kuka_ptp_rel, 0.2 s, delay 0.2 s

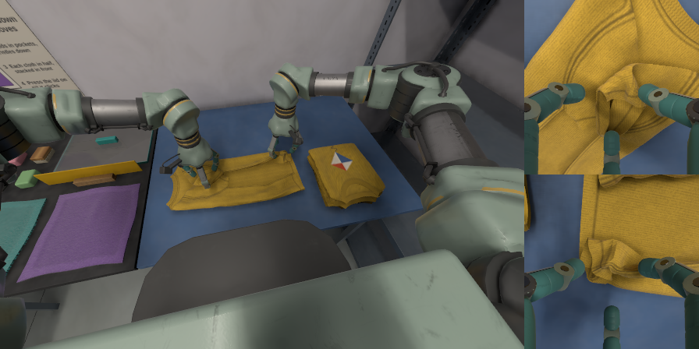R joints 89 32 -100 88 -119 96 137, 543 -175 49, -2 0 -100, 34 94 -1, 60, tips 0 -38 146, 33 19 147, -33 19 147. L joints 95 25 -109 102 -113 86 120, 479 94 52, -2 -1 -100, 35 94 -2, 60, tips 0 38 147, 33 -19 147, -33 -19 147. Torso joints 327. Base. Head -12 54. Camera 98 -15 552, 57 -12 -82, -20 -98 0

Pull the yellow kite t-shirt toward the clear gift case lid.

R: PTP_REL {A1 0.06, A2 -0.11, A3 -0.15, A4 -0.72, A5 0.61, A6 0.63, A7 -0.72}
R: GRIP(64.0)
R: SET_thumb({thumb_x 0.0, thumb_y -1.1, thumb_z 0.0})
R: SET_index({index_x 1.9, index_y -0.3, index_z 0.0})
R: SET_middle({middle_x -2.0, middle_y 0.8, middle_z 0.0})
L: PTP_REL {A1 0.16, A2 -0.36, A3 -0.28, A4 -1.70, A5 2.10, A6 -0.15, A7 -8.97}
L: GRIP(63.8)
L: SET_thumb({thumb_x 0.0, thumb_y 1.6, thumb_z 0.0})
L: SET_index({index_x 0.9, index_y -0.7, index_z 0.0})
